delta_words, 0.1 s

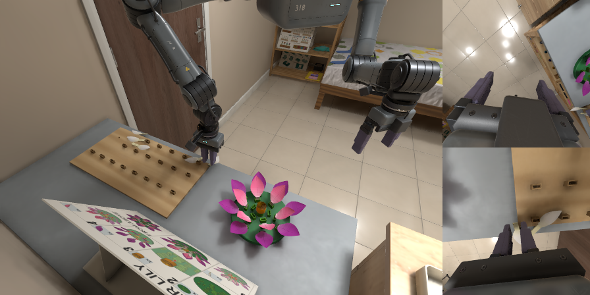R -54 570 563, -3 100 1, -91 -3 41, 21. L 436 430 477, 0 100 0, -97 0 -26, 94. Base. Camera 1421, -1 67 74, 100 2 0

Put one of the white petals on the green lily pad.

R right 1 down 13 near 1 tipnear 1 L right 0 B500500500
